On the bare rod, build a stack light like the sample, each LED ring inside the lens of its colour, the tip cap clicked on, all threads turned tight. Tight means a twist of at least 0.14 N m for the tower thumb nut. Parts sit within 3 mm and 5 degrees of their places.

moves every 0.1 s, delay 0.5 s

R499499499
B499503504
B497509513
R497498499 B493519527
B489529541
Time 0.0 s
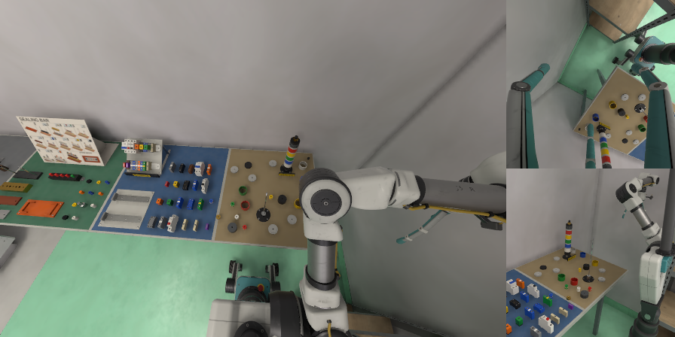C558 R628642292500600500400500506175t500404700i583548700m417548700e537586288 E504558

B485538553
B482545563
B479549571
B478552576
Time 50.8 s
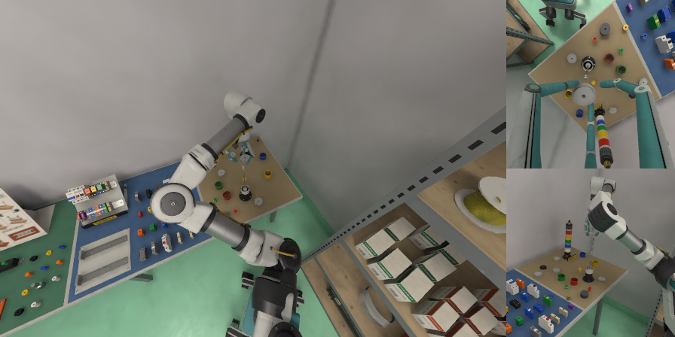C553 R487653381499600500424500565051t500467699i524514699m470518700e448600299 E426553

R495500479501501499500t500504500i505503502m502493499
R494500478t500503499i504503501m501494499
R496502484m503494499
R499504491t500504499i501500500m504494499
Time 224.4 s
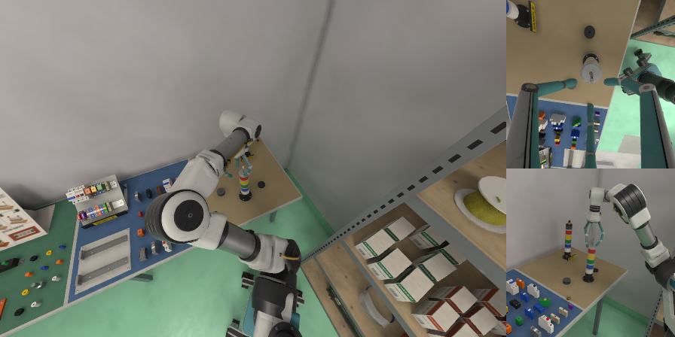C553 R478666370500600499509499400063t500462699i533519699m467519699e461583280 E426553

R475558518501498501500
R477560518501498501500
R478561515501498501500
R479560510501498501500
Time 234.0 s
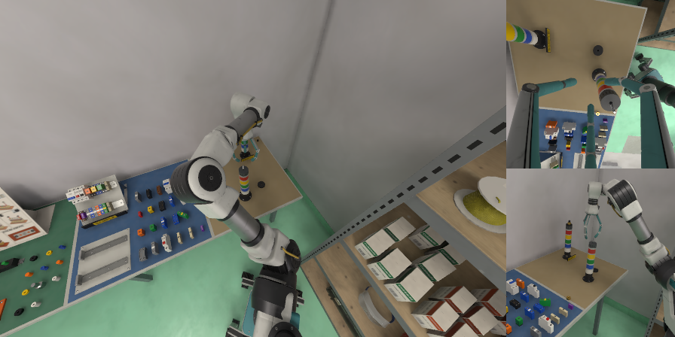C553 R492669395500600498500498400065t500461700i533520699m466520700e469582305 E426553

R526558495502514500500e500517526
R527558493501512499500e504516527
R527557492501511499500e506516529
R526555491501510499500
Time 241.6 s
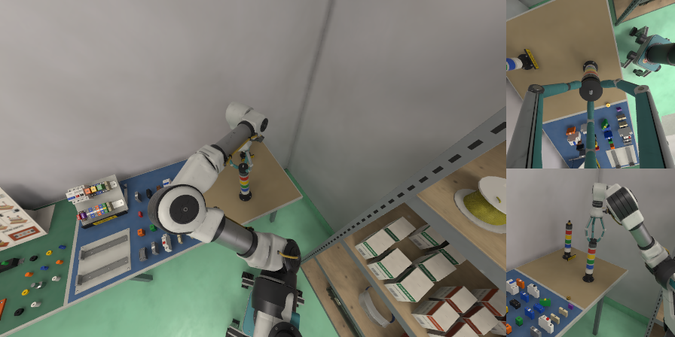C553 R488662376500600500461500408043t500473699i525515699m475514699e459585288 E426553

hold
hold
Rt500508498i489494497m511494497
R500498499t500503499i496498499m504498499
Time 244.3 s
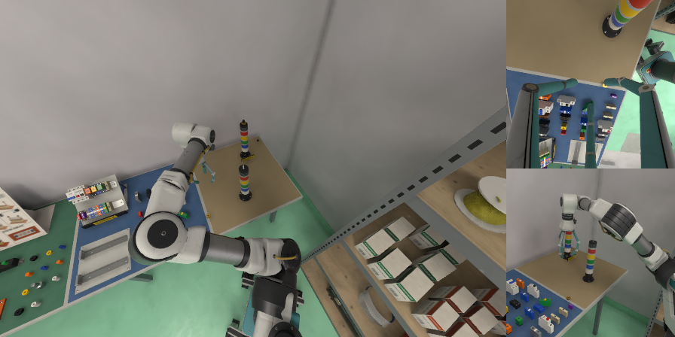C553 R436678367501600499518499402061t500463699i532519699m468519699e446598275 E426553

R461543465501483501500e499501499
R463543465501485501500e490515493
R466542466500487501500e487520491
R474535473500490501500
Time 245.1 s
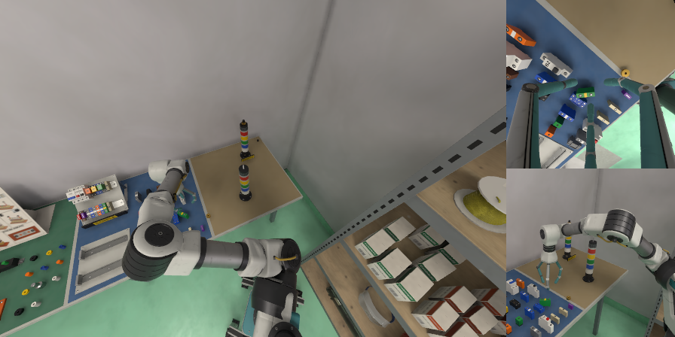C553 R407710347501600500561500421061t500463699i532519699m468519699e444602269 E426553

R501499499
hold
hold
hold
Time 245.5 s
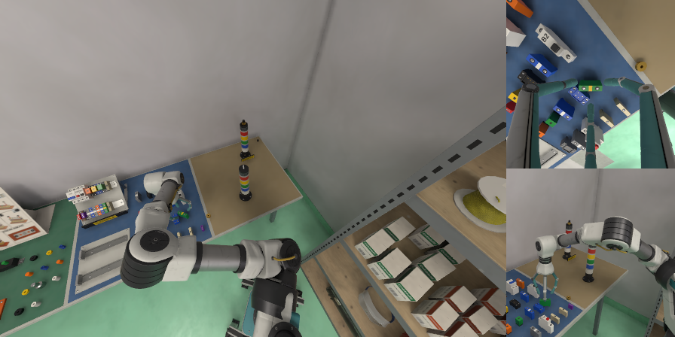C553 R402717343500600500566500425061t500463699i532519699m468519699e442606268 E426553

R501504499t500502500i498498500m502499500
R501509499t500504500i496497500m504498500
R501513499
R501513499t500504500i496498500m504498500
R501512499500500500500t500501500i498499500m501499500
R501511499t500505500i493496499m507496499
R501508499t500501500i499499500m501499500
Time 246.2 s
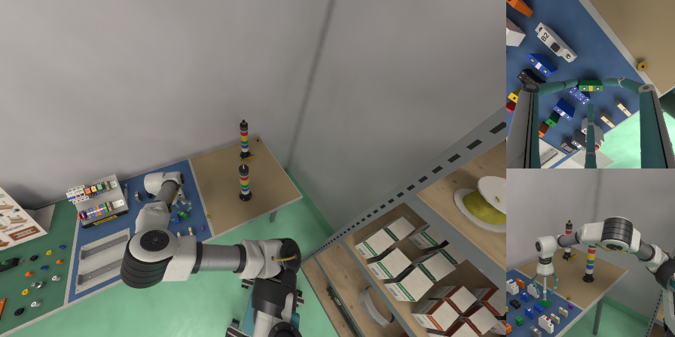C553 R402719343500600500566500424057t500465699i530517699m470518699e442606268 E426553

Rt500502500i497498500m503498500
Rt500499501i502501501m498501501
hold
hold
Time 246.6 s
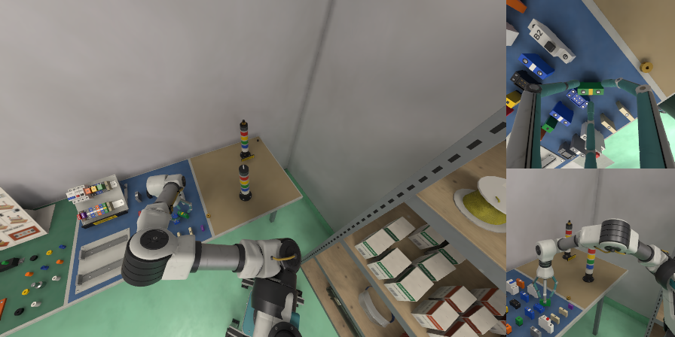C553 R402724343500600500565500424048t500469699i526515699m474515699e441608269 E426553

R500498499t500503500i497498500m503498500
Rt500509500i492495500m508495500
Rt500513500i489494500m511494500
Rt500513500i489494500m511494500
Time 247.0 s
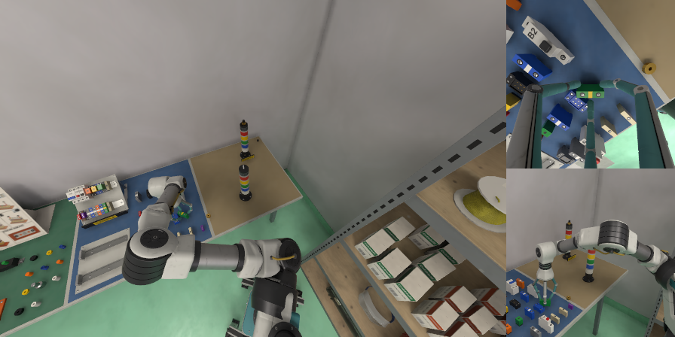C553 R402725343500600500566500424046t500470700i525514700m474515700e440609269 E426553

Rt500504498i495497498m505497498
Rt500507497i490494496m510494496
Rt500511496i486493494m515491494
Ri487495496m514492495
Rt500507498i490498498m515491495
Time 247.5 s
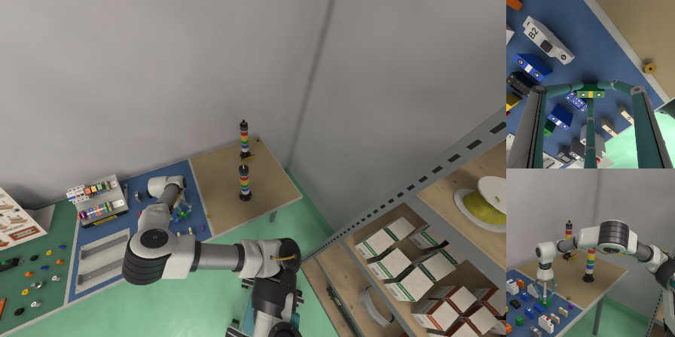C553 R402725343500600500566500424025t500481700i516509700m483510700e440609269 E426553

R501496499500502500500i491500498m514491495
R501493499500505500500i491501498m514490495
R502493499500510500500
R503495499500514500500i490501497
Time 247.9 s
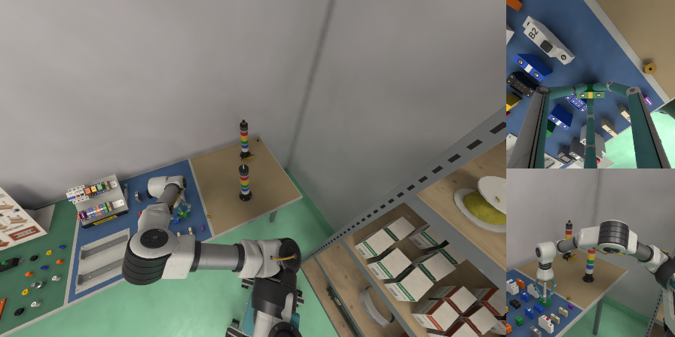C553 R402725343500600500566500424013t500488698i510503697m486509699e440609269 E426553

R505498500501518500500e498504499
R505499500501521500500e499501504
R505499500500522500500i491502497e502495508
R505498500500522500500e501497507
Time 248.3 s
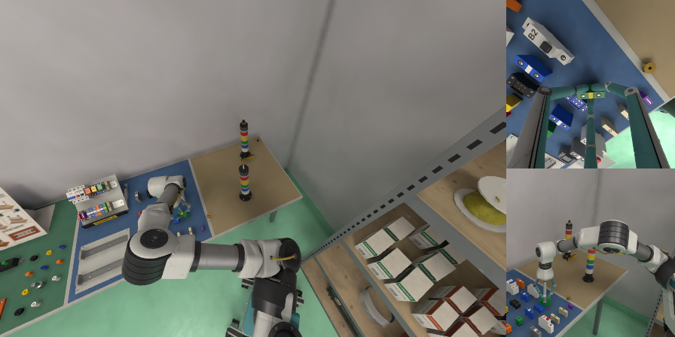C553 R402724343500600500561500421013t500488698i509503698m485508699e440609269 E426553

R506498501500522500500t500506498i491496496m515492494e499501505
R506499500500522500500e497505502
R506499500500522500500e499501504
R505498500500521500500e501497508
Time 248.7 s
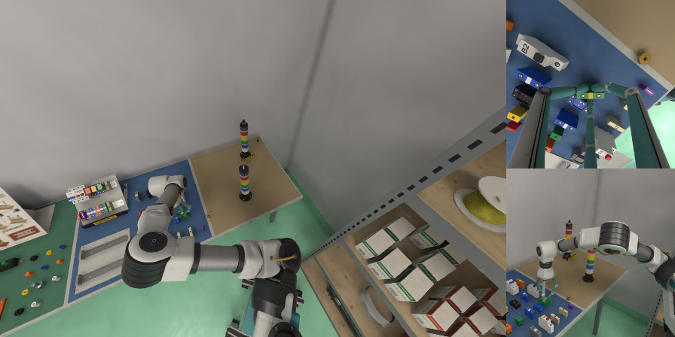C553 R404723343500600500545500410013t500488698i509504698m485508700e441608268 E426553

R505498500500519500500i491499497m513491495e501497508
R504499500500517500500e499501505
R503501499500512500500e497505502
R502503499500507500500i490500498m513490495
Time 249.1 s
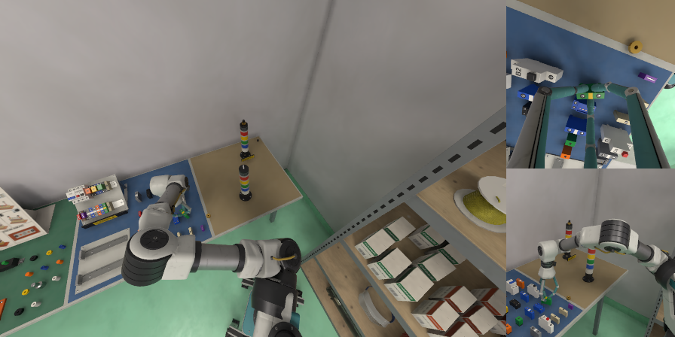C553 R406723344500600500516500401012t500489698i509502697m486509699e441608269 E426553

hold
hold
R501499499
hold
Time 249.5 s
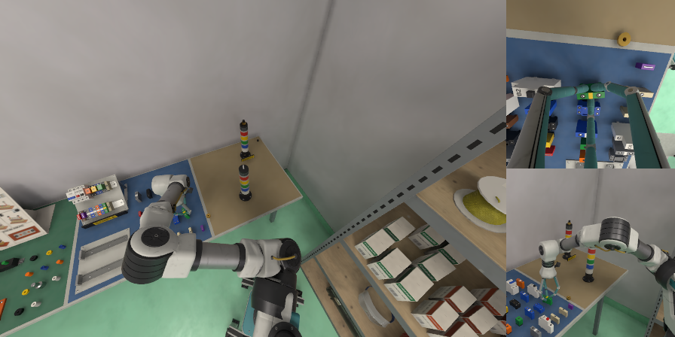C553 R407724344500600500496500400012t500489697i509502697m486509699e441607270 E426553

hold
Rt500503499i495501499m507495498
Rt500499500i500500501m501500500
Ri501500500m499500500
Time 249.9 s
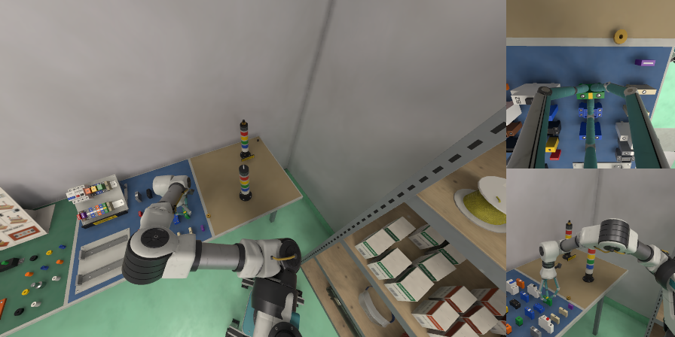C553 R407725344500600500492500400012t500489697i508502697m485508699e441608270 E426553

Rt500498500i501501500m499501500
Rt500498500i502502499m499501499
Rt500497500i503502500m498501499
Rt500490501i511507501m494504500
Rt500487501i513510501m491505500
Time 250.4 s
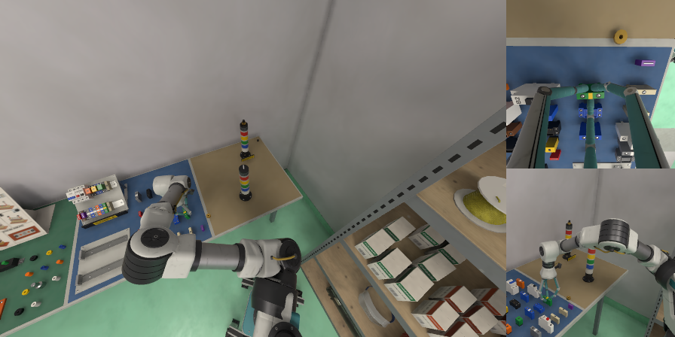C553 R407725344500600500493500400014t500487698i509502698m483509700e441608270 E426553

Rt500489501i511509501m494504500
hold
Rt500498501i502502501
hold
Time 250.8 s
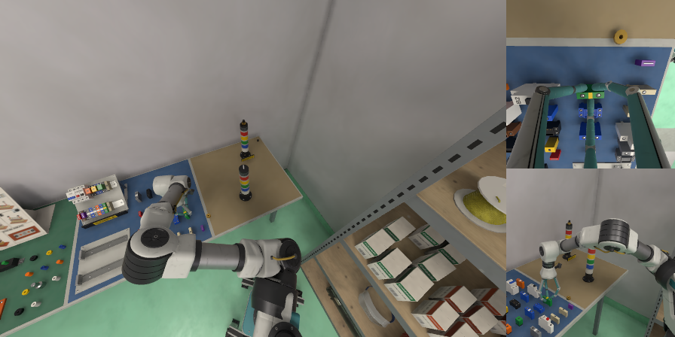C553 R407725344500600500493500400029t500479698i517507698m479512700e441608270 E426553

hold
hold
Ri500501500
hold
R501493499
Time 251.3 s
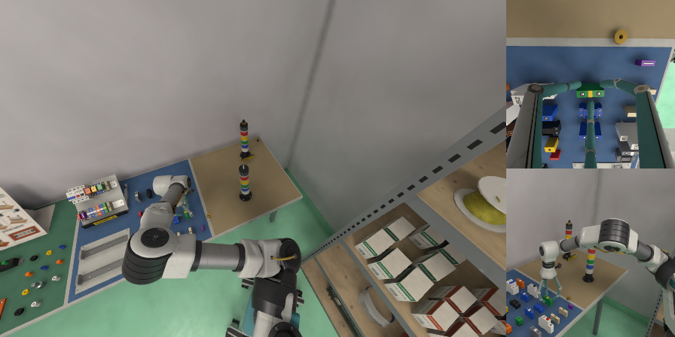C553 R407725344500600500493500400045t500471700i525515700m474515699e441608270 E426553

R501484499
R504475499e508487501
R510471498501498500500e514477504
R522473497500494500500e519471505
R536478497500489500500e521470503
R545490496500485500500e520474503
R548503495500482500500e517478507
R547516495500481499500e514482512
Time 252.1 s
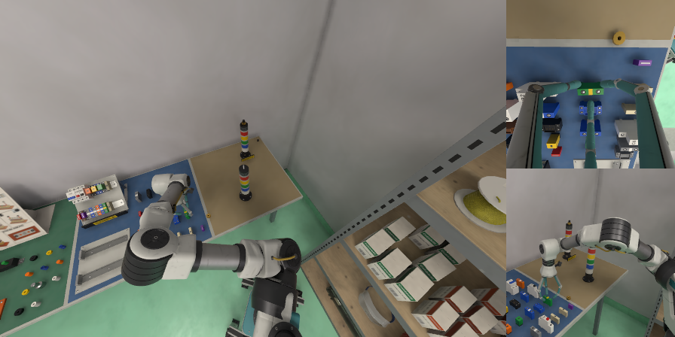C553 R408718344500600500493500400046t500471700i525515700m474515699e444603269 E426553

R545524495500481499500
R538526496501484499500
R528523496501489500500
R517515497501494500500
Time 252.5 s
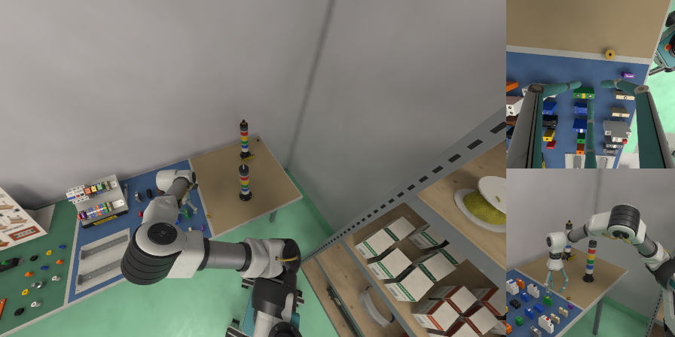C553 R419713344500600500506500400046t500471700i525515700m474515699e451593269 E426553

R508508498500497500500
hold
hold
hold
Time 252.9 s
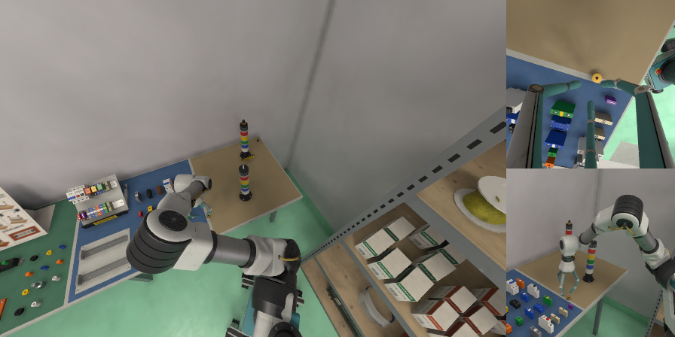C553 R434722342500600500527500404046t500471700i525515700m474515699e455588275 E426553

hold
hold
hold
R500506499
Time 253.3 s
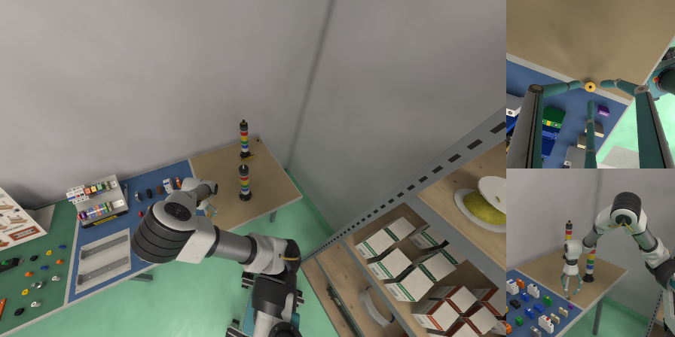C553 R437725342500600500531500405046t500471700i525515700m474515699e455588277 E426553

R500513499
R501518499
R501517499
hold
R501504498
hold
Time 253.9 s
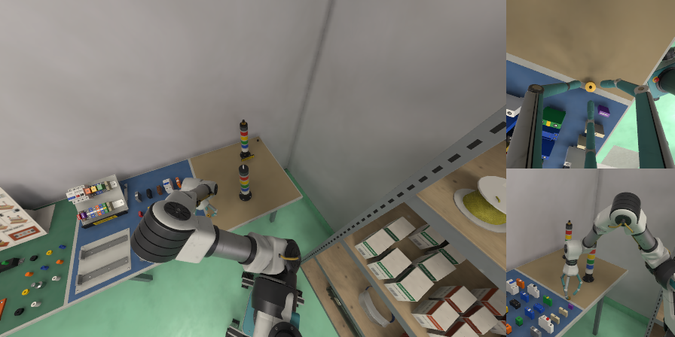C553 R436728342500600500531500405046t500471700i525515700m474515699e455589278 E426553

R501499499
hold
hold
hold
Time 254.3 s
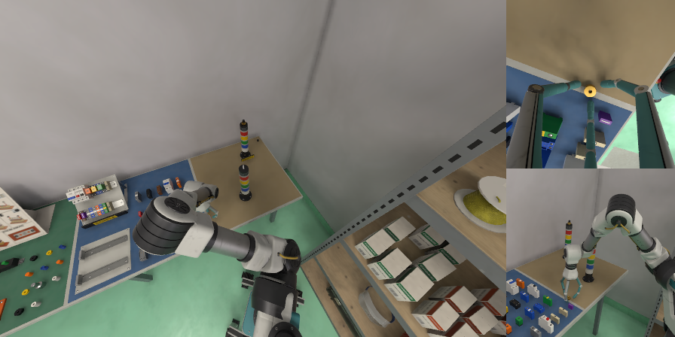C553 R437732342500600500531500405046t500471700i525515700m474515699e453590281 E426553

Rt500506500i495497500m505497500
Rt500512500i490494500m509494500
Rt500512500i490494500m510494500
Rt500506500i496497500m504498500
Rt500504500i496497500m504498500
Rt500504499i496497499m504498499
Rt500507498i491495497m509494497
